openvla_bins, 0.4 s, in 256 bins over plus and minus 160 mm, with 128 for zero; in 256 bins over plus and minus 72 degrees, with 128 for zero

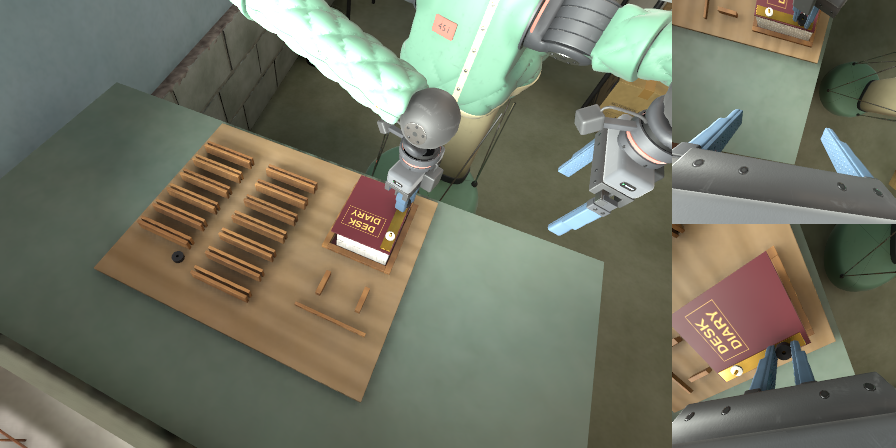R 136 -46 746, -2 53 85, 64 -64 42, 20. L 345 -42 573, -25 43 87, 41 -77 49, 110. Base. Camera 1530, 2 -53 -85

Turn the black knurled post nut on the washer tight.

128 128 128 126 171 196 0 128 128 128 128 128 128 255 128 128 128
